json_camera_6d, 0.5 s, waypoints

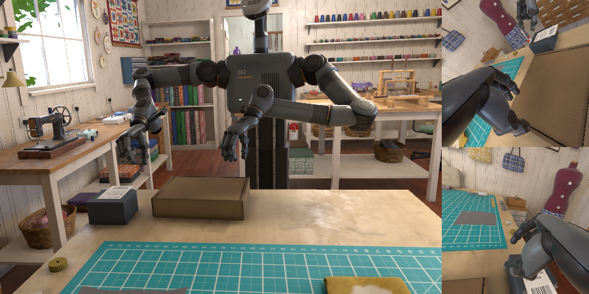R -262 43 1068, 28 93 -24, -59 -3 -81, 21, tips 17 21 123, 26 72 124, 6 44 74, -13 40 66. L 48 29 1118, -1 99 11, 77 -6 64, 52, tips 17 -9 124, 26 -78 125, 6 -76 125, -15 -76 121. Base. Camera 470, -4 -97 -24
{"right": {"position": [-0.262, 0.043, 1.068], "rotation": [0.761, -0.365, -0.536, -0.585, -0.030, -0.810], "gripper": 0.021, "thumb": [0.017, 0.021, 0.123], "index": [0.026, 0.072, 0.124], "middle": [0.006, 0.044, 0.074], "ring": [-0.013, 0.040, 0.066]}, "left": {"position": [0.048, 0.029, 1.118], "rotation": [-0.642, -0.095, 0.761, 0.766, -0.063, 0.639], "gripper": 0.052, "thumb": [0.017, -0.009, 0.124], "index": [0.026, -0.078, 0.125], "middle": [0.006, -0.076, 0.125], "ring": [-0.015, -0.076, 0.121]}, "base": [0.000, 0.000, 0.000]}

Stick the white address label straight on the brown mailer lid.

{"right": {"position": [-0.290, 0.045, 1.108], "rotation": [0.870, -0.311, -0.382, -0.474, -0.319, -0.821], "gripper": 0.014, "thumb": [0.017, 0.027, 0.123], "index": [0.025, 0.066, 0.124], "middle": [0.006, 0.044, 0.074], "ring": [-0.013, 0.040, 0.066]}, "left": {"position": [0.068, 0.029, 1.096], "rotation": [-0.570, -0.109, 0.814, 0.821, -0.094, 0.563], "gripper": 0.035, "thumb": [0.017, -0.018, 0.124], "index": [0.025, -0.068, 0.125], "middle": [0.006, -0.066, 0.125], "ring": [-0.015, -0.066, 0.121]}, "base": [0.000, 0.000, 0.000]}
